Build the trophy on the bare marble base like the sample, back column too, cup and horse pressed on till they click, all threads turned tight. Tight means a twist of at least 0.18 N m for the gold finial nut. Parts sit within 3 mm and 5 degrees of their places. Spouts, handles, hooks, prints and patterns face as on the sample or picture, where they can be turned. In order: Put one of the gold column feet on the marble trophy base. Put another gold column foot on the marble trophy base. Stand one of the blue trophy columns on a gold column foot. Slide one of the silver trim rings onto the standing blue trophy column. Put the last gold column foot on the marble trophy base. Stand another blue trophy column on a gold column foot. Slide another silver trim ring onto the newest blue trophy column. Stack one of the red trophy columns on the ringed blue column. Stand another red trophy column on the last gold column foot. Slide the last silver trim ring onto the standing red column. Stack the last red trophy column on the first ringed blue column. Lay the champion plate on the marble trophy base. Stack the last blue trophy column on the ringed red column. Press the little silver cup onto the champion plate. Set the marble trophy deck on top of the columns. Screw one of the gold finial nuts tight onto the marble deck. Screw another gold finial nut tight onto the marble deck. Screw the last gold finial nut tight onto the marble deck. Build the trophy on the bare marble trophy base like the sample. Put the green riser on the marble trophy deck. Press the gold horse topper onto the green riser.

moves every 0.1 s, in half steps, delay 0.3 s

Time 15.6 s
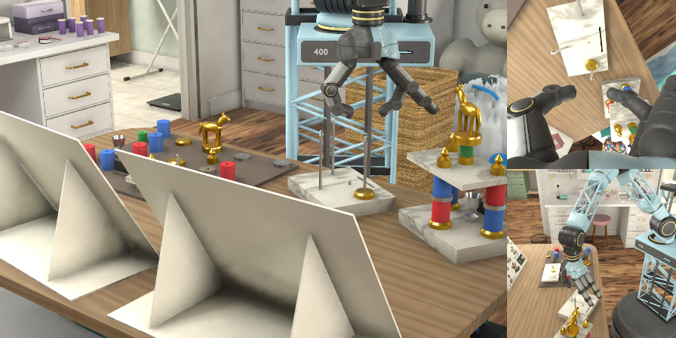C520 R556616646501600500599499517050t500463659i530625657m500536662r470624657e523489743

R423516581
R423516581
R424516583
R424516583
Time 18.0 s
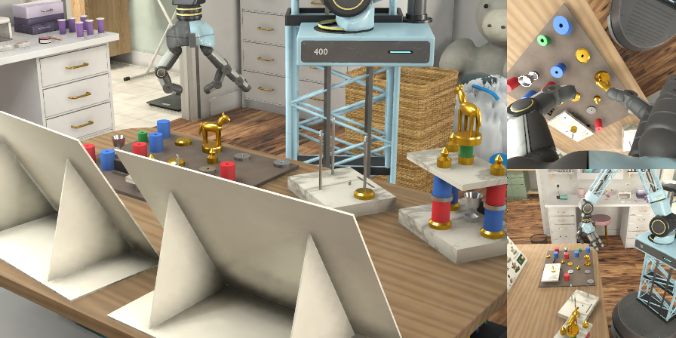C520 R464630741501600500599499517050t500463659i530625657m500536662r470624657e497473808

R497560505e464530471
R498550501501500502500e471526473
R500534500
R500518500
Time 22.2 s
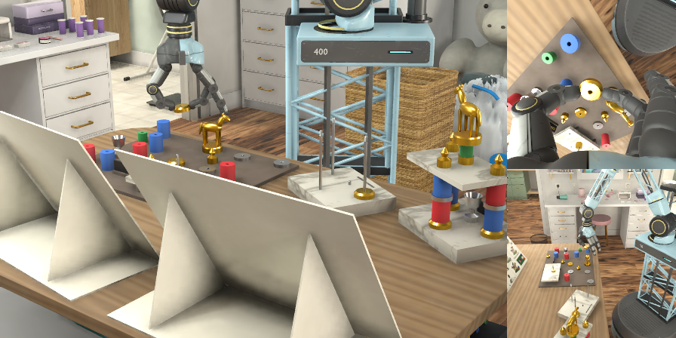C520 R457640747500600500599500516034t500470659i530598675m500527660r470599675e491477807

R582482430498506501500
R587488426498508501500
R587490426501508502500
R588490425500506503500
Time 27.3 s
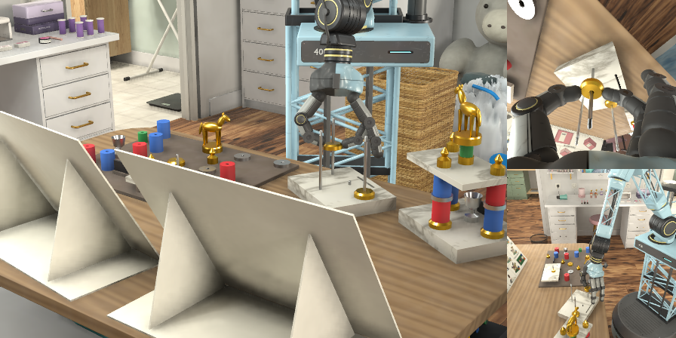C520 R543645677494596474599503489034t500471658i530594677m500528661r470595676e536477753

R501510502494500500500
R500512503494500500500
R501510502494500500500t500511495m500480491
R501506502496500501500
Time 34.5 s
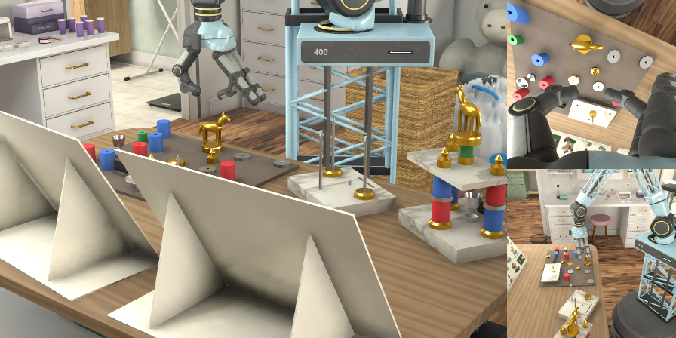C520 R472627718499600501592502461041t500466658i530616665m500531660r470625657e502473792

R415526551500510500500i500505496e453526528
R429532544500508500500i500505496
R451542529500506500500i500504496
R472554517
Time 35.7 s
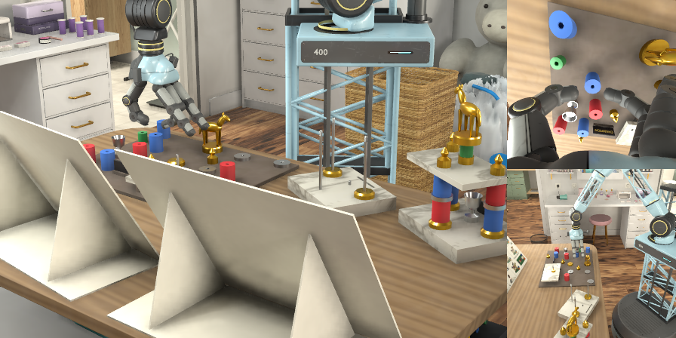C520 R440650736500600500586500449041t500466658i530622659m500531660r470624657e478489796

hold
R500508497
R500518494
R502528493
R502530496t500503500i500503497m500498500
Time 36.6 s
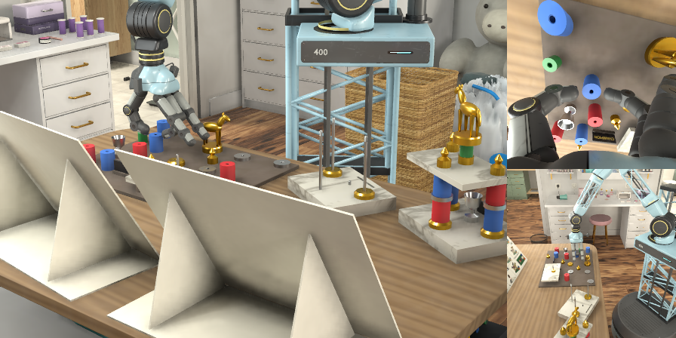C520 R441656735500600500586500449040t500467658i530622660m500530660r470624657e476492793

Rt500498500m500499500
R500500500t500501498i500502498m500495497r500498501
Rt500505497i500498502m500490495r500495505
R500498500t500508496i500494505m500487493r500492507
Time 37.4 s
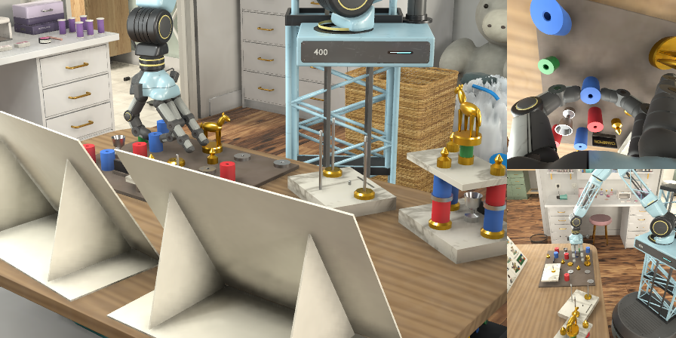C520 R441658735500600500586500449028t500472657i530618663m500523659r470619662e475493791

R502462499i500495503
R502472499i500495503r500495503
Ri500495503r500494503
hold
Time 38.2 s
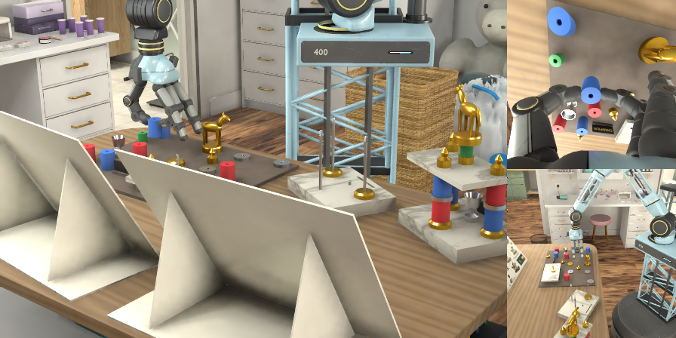C520 R441649735500600500586500449027t500473657i530604673m500523659r470602673e479488795

R502472499
R506448498
R515430492499502498500i500497501
R535430480500508500500
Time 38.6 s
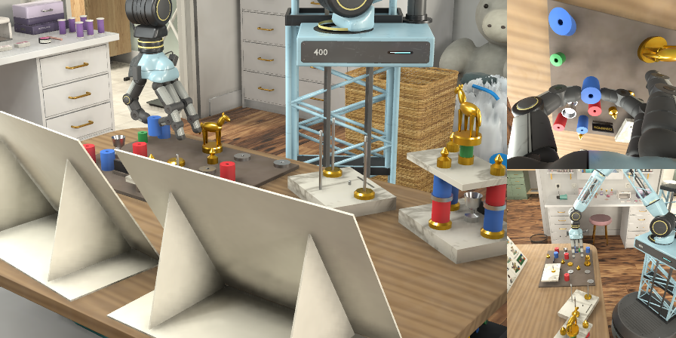C520 R440647735500600500586500449027t500473657i530599675m500523659r470596676e480487796

R560446466502512499500
R581464450502516499500
R591476446500518500500
R594482444500518500500e545480469
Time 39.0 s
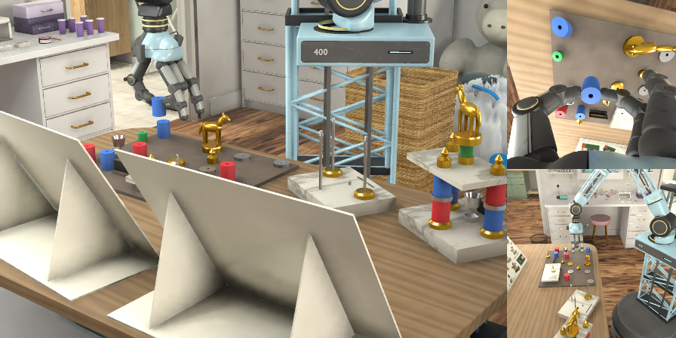C520 R446634732500600500584500446027t500473657i530596676m500523659r470595676e488481799

R596484442499518498500
R594484444499518498500
R597482444499518498500
R596482442502518499500
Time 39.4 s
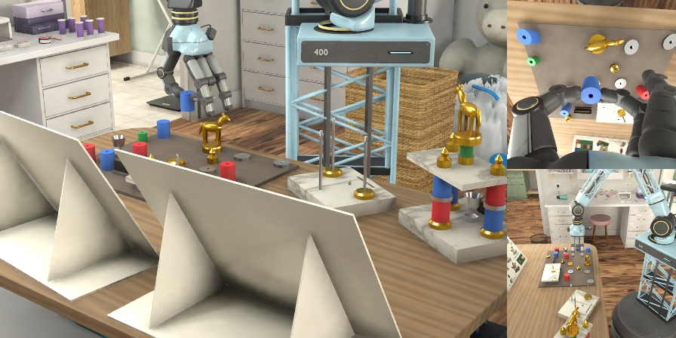C520 R462630723500600500578501437027t500473657i530596676m500523659r470595676e499475793

R594482444502520499500
R594482444499520498500
R597482444499518498500
R594482444499518498500
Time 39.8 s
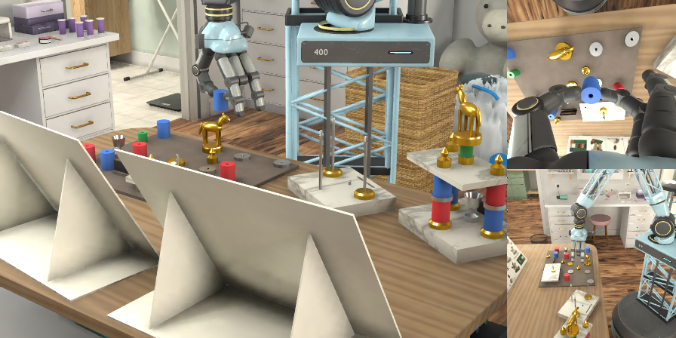C520 R484626710500600501567501426027t500473657i530596676m500523659r470595676e509472786

R593482442500518500500
R594482444500518500500
R597482444499518498500
R596484442499518498500
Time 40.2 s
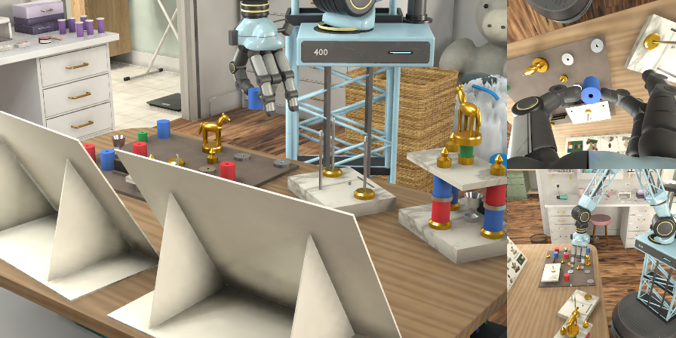C520 R504622698500600500556500417027t500473657i530596676m500523659r470595676e518470779

R594484444500518497500e525504468
R591484446500518497500e525506468
R584486450499516498500e526506469
R569492460500512500500e522508470
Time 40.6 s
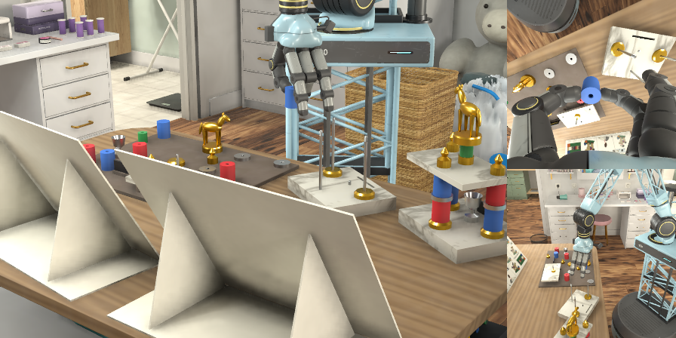C520 R524618687500600500545501411027t500473657i530596676m500523659r470595676e527469773

R551504471500510500500
R525516483
R510520494
R502514499
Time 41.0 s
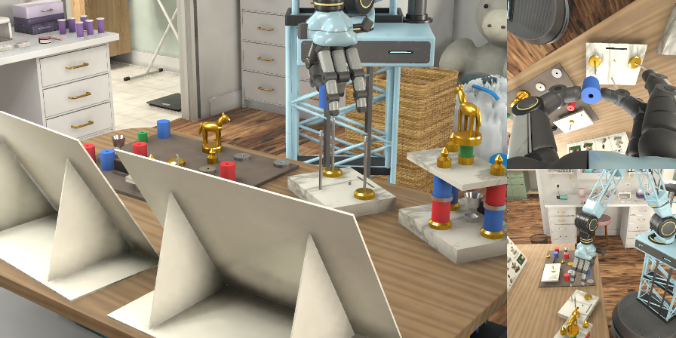C520 R541616678500600501535501406027t500473657i530596676m500523659r470595676e532471766

hold
hold
hold
hold
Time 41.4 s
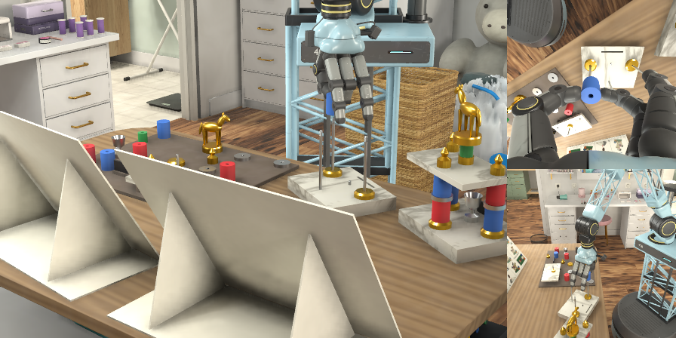C520 R543619677500600501533501406027t500473657i530596676m500523659r470595676e532473762

R500508503
R500516506
R500520506
R500516503
R500510500
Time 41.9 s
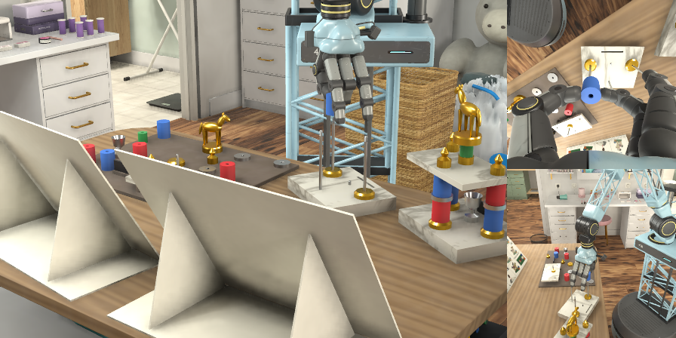C520 R543620677500600501534501406027t500473657i530596676m500523659r470595676e532473762

hold
hold
hold
hold
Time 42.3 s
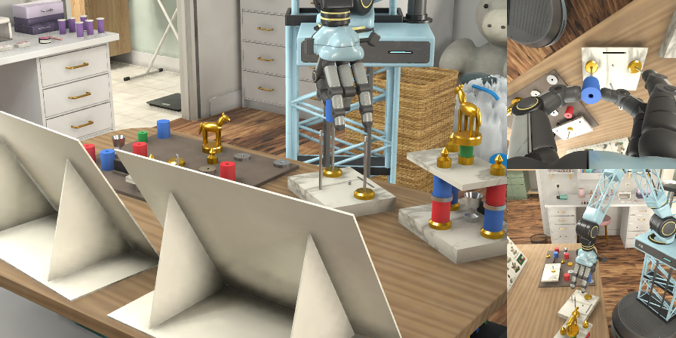C520 R543623677500600501534501406027t500473657i530596676m500523659r470595676e532474760

R500510500
R500526500
R500552500
R499572498
R500586500
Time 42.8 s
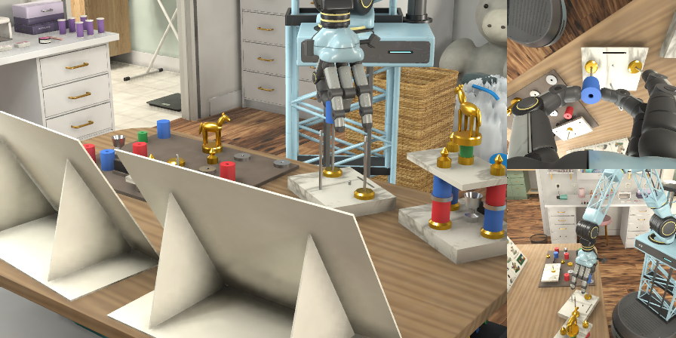C520 R543625677500600501534501406027t500473657i530596676m500523659r470595676e532474760

R500586500498500501500
R498572501
R498554501t500506498i500499500m500490496
R500534500t500502499m500496499
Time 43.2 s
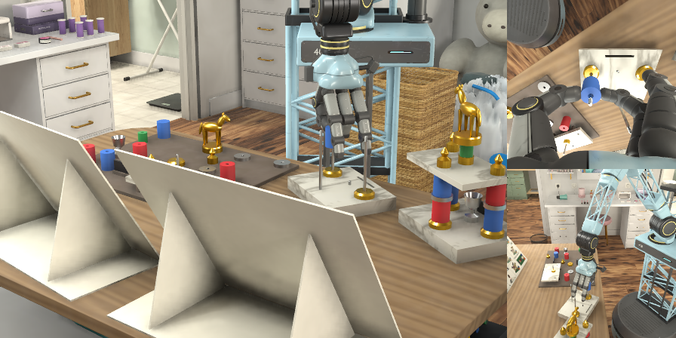C520 R543640677500600501533501406027t500473657i530596676m500523659r470595676e530480751

R500520500t500499500i500501500m500499500
Ri500501500m500500499
Rt500499500m500501500
Rt500499500
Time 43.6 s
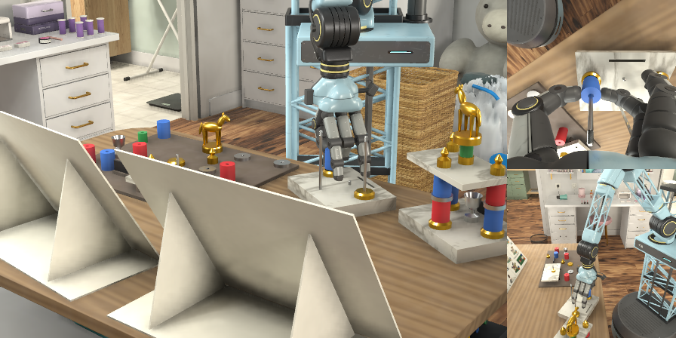C520 R543650677500600501534501406028t500472657i530595676m500524660r470595676e530486743

Rt500497500m500503500
Rt500494501i500509495m500506500r500510495
Ri500517491m500506500r500517491
Rt500498500i500520488r500517490
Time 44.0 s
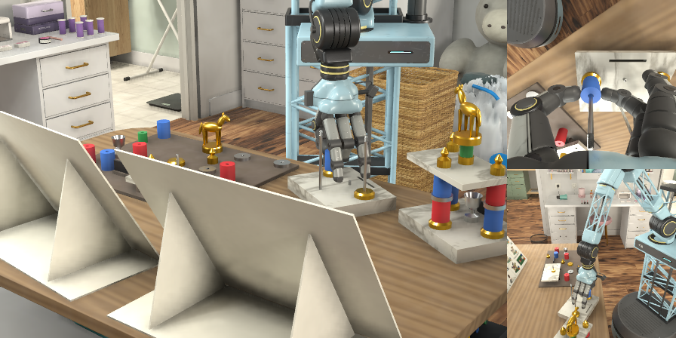C520 R543651677500600500533500406031t500471657i530596676m500525660r470595676e530486743

Ri500516489m500501500r500516489
R500496500t500501500i500512491r500513490
R500488500i500508493r500510492
R500474500i500505496r500506495
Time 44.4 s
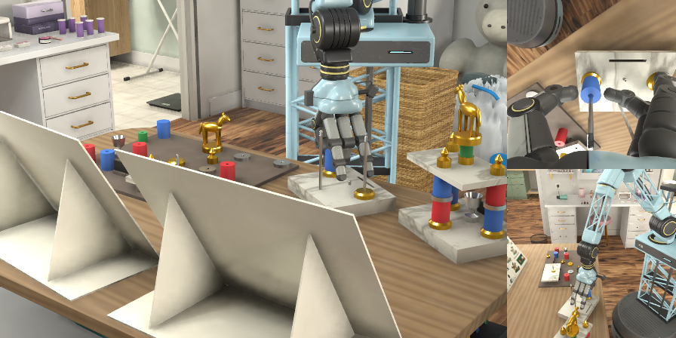C520 R543651677500600500533500406042t500466658i530611668m500531660r470609669e530486743

R500448500
R498424501r500502498e495464552
R498408501
R497404503t500498500m500501500
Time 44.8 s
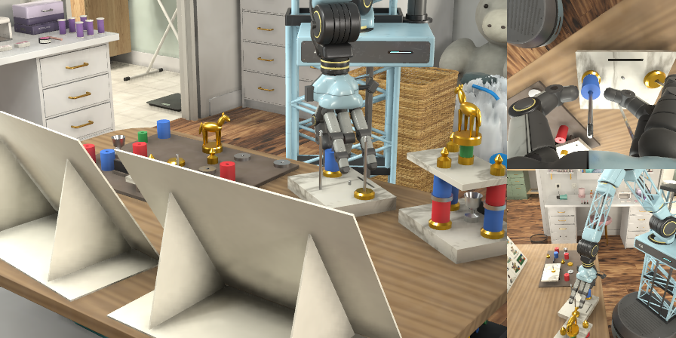C520 R543647677500600500533500406041t500467658i530624658m500531660r470623658e530485744

R495416504502502499500t500496500i500500499m500504500
R489434509502504499500
R479454518502506499500i500501499
R468466528500508500500i500503497
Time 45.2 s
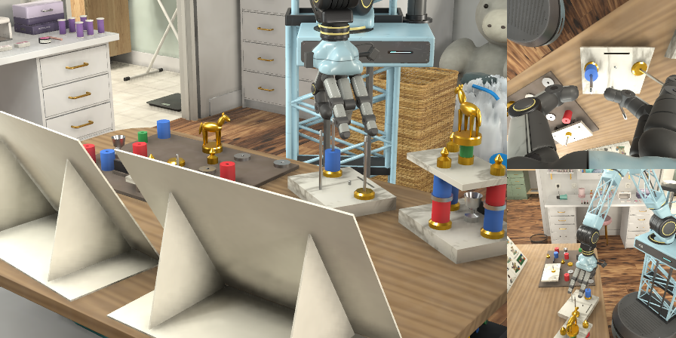C520 R543628678500600500533500406042t500466658i530624657m500531660r470624657e531476756

R459484536500510500500i500503497
R452502539502512499500i500505496
R442518549502514499500
R431526561500518500500
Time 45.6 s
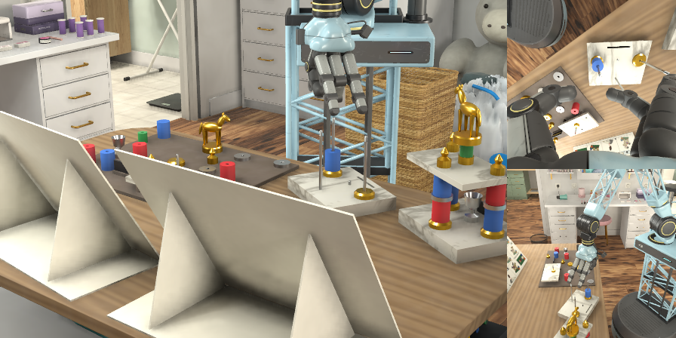C520 R538619682500600500529500404048t500463658i530621660m500535660r470624657e532471766

R422528569500520500500i500503497
R419530569500520500500
R419530569501520502500
R420528570501520502500
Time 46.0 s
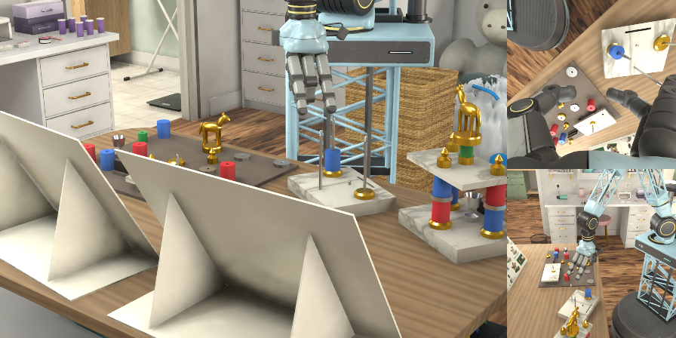C520 R527622691500600500520500402048t500463658i530624658m500535660r470625657e530469772

R422528569500520500500
R421530567500520500500
R428538561501518502500e463510509
R444546549501516502500
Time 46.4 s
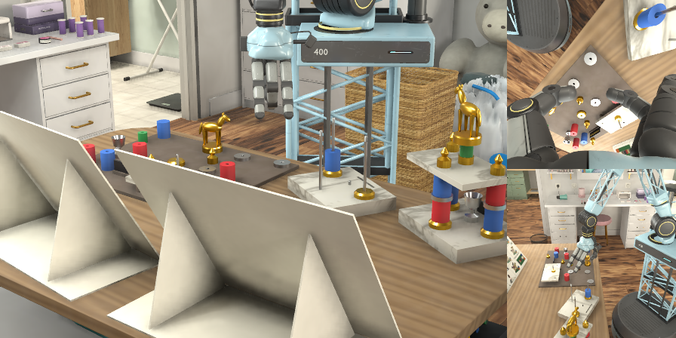C520 R508629707501600500504500400049t500463658i530622659m500535660r470624657e525468776

R465554530
R483556515
R495556504
R498552501
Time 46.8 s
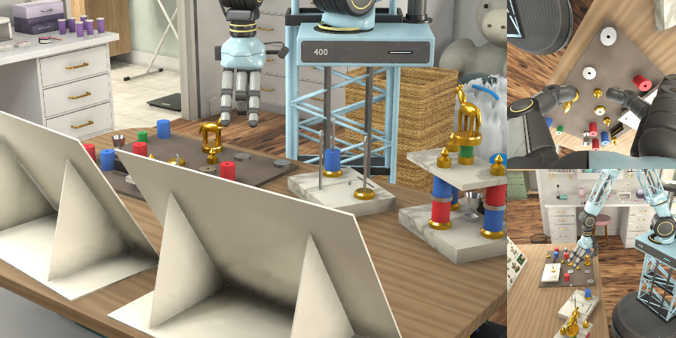C520 R495636717501600500492500400049t500463658i530622659m500535660r470624657e517470778

R502540499
R502526499
R502512499498502501500
hold
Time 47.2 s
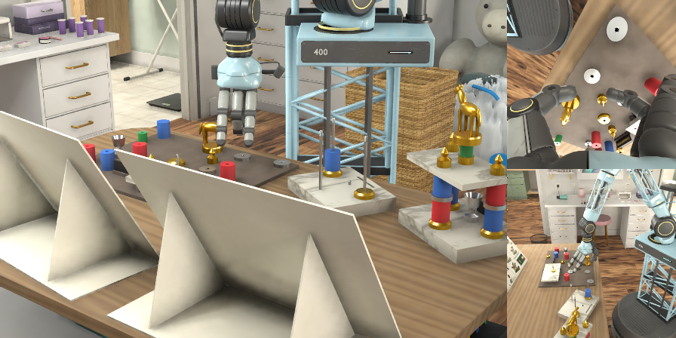C520 R493649719501600500491500400049t500463658i530622659m500535660r470624657e511476771

R498500501500500500500
hold
hold
hold
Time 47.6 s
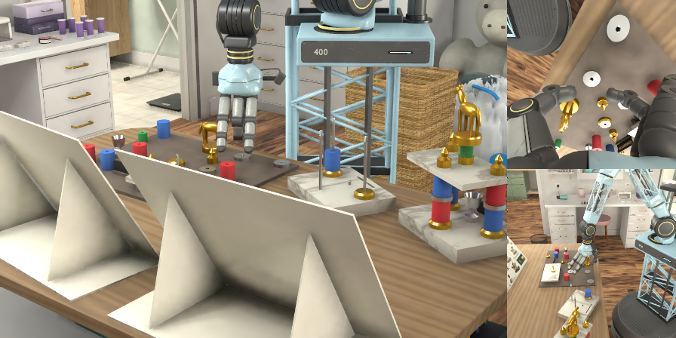C520 R493651719500600500490500400049t500463658i530622659m500535660r470624657e510478768

R500510500
R500522500
R500538500
R500546497
R502546499
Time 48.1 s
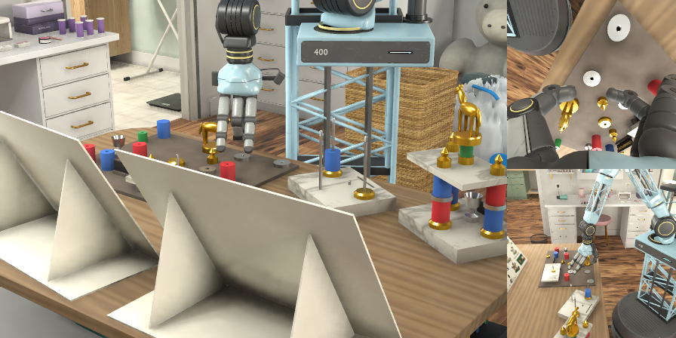C520 R493652719501600500491500400049t500463658i530622659m500535660r470624657e510478768

R500540500t500501500i500502498m500498500
R501528502t500505500m500495500
R500518500m500495500
R500508500i500503497m500495500
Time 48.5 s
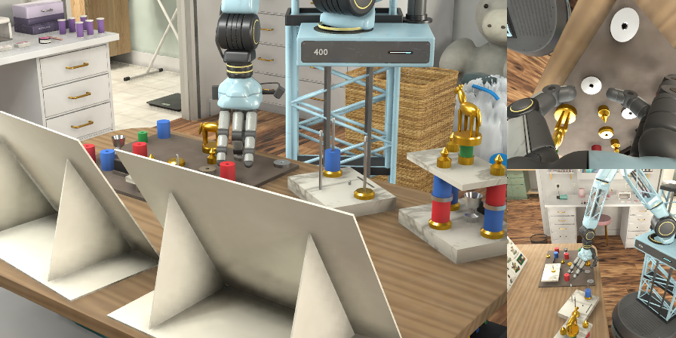C520 R493661718501600500490500400049t500463658i530622659m500535660r470624657e507484761

Rt500504500m500495500
Rt500505500
R500502500t500505500m500495500
Rm500495500
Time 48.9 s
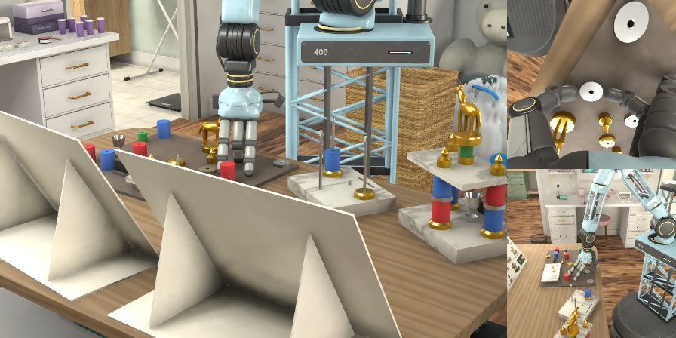C520 R493665719501600500491500400040t500467658i530621660m500530660r470624657e505486757

Rt500501499m500497499r500500501
R500494500t500505498i500501499m500490496r500495504
R500484500t500509495i500497503m500484492r500493506
R500468500t500511495i500493505m500483492r500492506
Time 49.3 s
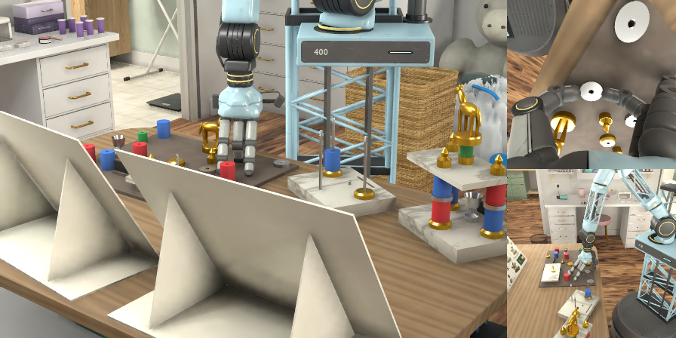C520 R493665719501600500491500400034t500470658i530621661m500527660r470624657e506486757

R500458500t500513495i500492506m500483493r500492506
R500462500i500492506r500492506
R500474500t500513494i500492505m500482492r500492505
R500488500i500494504r500492505
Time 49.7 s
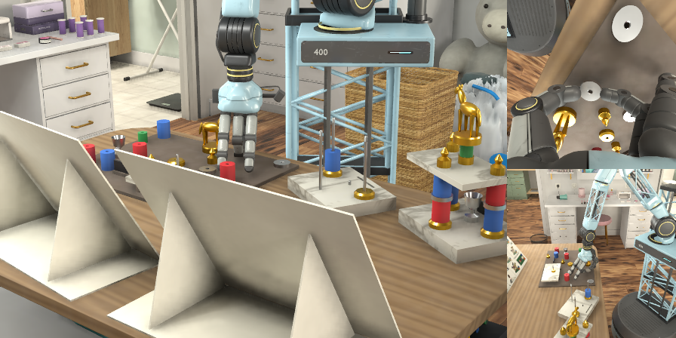C520 R493660719501600500490500400030t500471658i530615665m500524659r470617663e507484760

Rr500492505
Ri500496502r500492505
Ri500497502r500492505
R500498500i500497502m500482492r500491504
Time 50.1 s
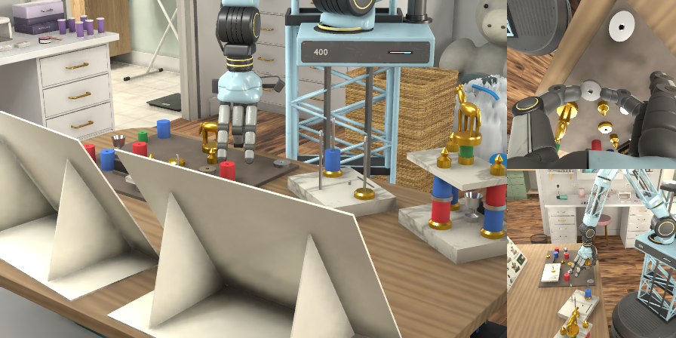C520 R493656719500600500491500400030t500471658i530607671m500524659r470607669e509480765

R500488500i500497501
R500472500i500499500r500496502
R501448502
R503426500500502500500i500497501
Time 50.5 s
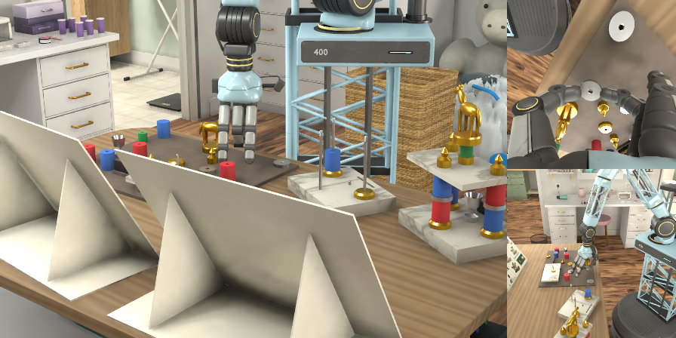C520 R493655719501600500491500400030t500471659i530603673m500524659r470597675e508480765

R509416492502508499500
R523418480502514499500i500495502
R536438468503522497500i500495502
R548460458503530497500
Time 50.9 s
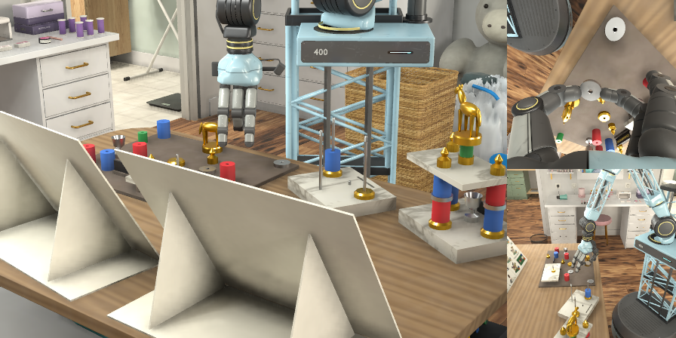C520 R493643719500600500489500401030t500471659i530600674m500524660r470595676e513475772

R553478451502536496500
R556484448502538496500
R557484453502538496500e518502479
R556484451502536496500
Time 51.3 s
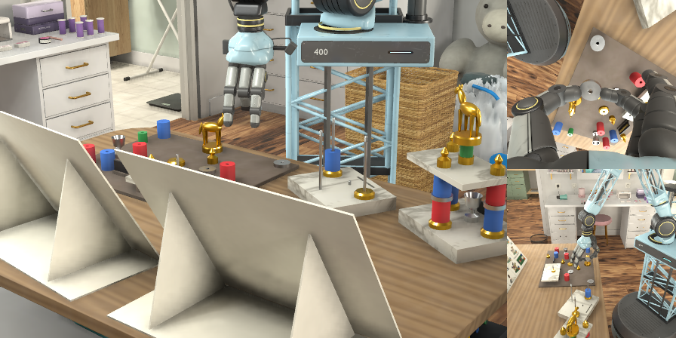C520 R501632712501600501472502404030t500471659i530595676m500524660r470595676e522469777

R556486451502536496500
R557486450500536494500
R557486453500538494500
R554484452500538494500
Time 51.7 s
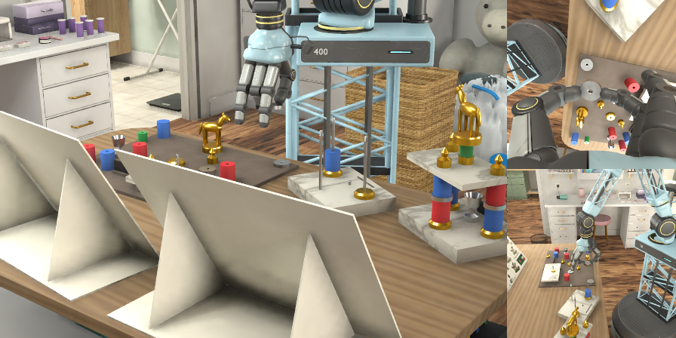C520 R512629703504600502450504414030t500471659i530594676m500524660r470595676e527469772

R556484451500536494500
R556484451500536494500
R556484451499536496500
R554484452499536496500
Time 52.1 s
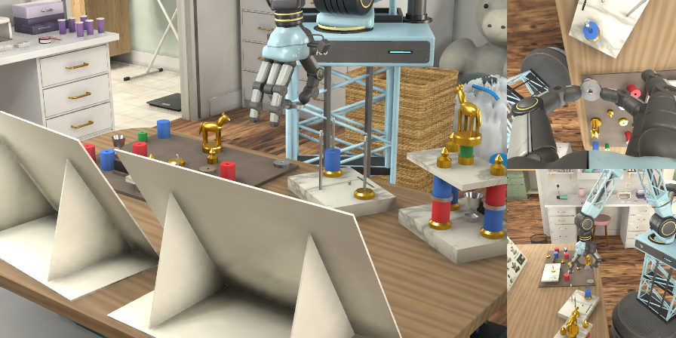C520 R525626692508600502426507433030t500471659i530594676m500524660r470595676e533470768

R551486458499532496500
R541490464499528496500
R529498475499520498500
R521510484499512498500
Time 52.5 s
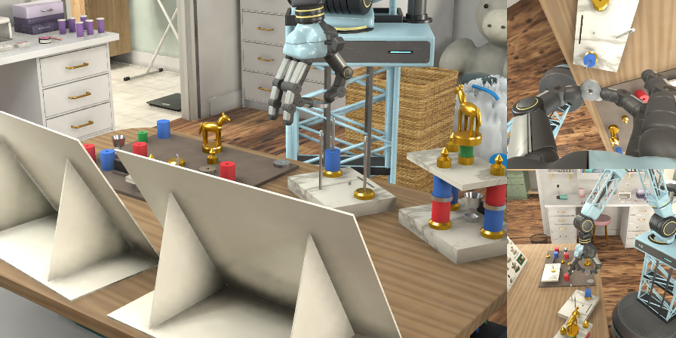C520 R537622682511599500412509454030t500471659i530594676m500524660r470595676e538470764

R511518491499506498500
R503520497
R500514500
hold
